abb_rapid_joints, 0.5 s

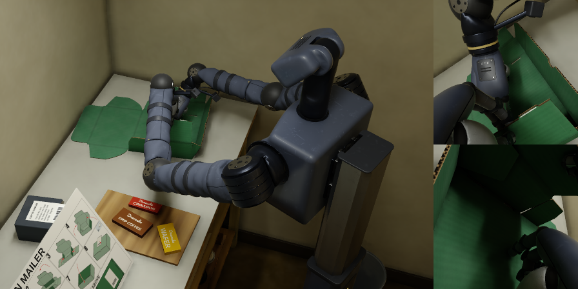R joints 52 13 -31 39 71 -74 -103, 662 -139 14, 27 5 -96, -16 99 1, 62, tips 11 -7 124, 12 97 125, 6 44 73, -10 40 65, -22 39 58. L joints 57 5 -52 73 49 -80 -6, 582 -52 137, -9 14 -99, -55 82 16, 0, tips 16 -45 120, 24 -56 124, 9 -57 124, -10 -43 56, -22 -42 51. Torso joints 780. Base. Camera -499 1075 1486, 45 -58 -68, -76 -64 4
T_ROB_R: MoveAbsJ [52.1,12.6,-31.3,39.4,71.1,-73.9,-102.9], vmax, fine, tool0;
T_ROB_R: g_MoveTo 62.2;
T_ROB_R: Set_thumb [11.2,-6.7,123.6];
T_ROB_R: Set_index [11.9,97.2,125.0];
T_ROB_R: Set_middle [6.2,43.9,72.9];
T_ROB_R: Set_ring [-9.8,39.9,65.1];
T_ROB_R: Set_little [-21.6,39.5,58.1];
T_ROB_L: MoveAbsJ [57.3,4.7,-52.4,73.5,49.3,-80.3,-5.5], vmax, fine, tool0;
T_ROB_L: g_MoveTo 0.0;
T_ROB_L: Set_thumb [16.3,-45.3,120.5];
T_ROB_L: Set_index [23.8,-56.2,124.5];
T_ROB_L: Set_middle [9.0,-56.7,124.3];
T_ROB_L: Set_ring [-10.1,-43.5,55.7];
T_ROB_L: Set_little [-22.0,-42.1,50.9];
Set_torso [780.1];
Set_base [0.0,0.0,0.0];

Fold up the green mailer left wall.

T_ROB_R: MoveAbsJ [52.9,11.3,-31.5,34.9,71.0,-73.1,-105.2], vmax, fine, tool0;
T_ROB_R: g_MoveTo 58.5;
T_ROB_R: Set_thumb [14.7,-3.0,124.6];
T_ROB_R: Set_index [14.6,97.4,125.4];
T_ROB_R: Set_middle [6.2,43.9,72.6];
T_ROB_R: Set_ring [-9.9,39.9,65.2];
T_ROB_R: Set_little [-20.9,39.5,57.3];
T_ROB_L: MoveAbsJ [54.5,8.4,-51.1,79.3,49.3,-78.6,-5.2], vmax, fine, tool0;
T_ROB_L: Set_thumb [16.2,-43.4,120.6];
T_ROB_L: Set_index [23.6,-58.2,124.8];
T_ROB_L: Set_middle [9.5,-58.7,124.7];
T_ROB_L: Set_ring [-10.2,-43.7,55.5];
T_ROB_L: Set_little [-21.6,-42.1,51.1];
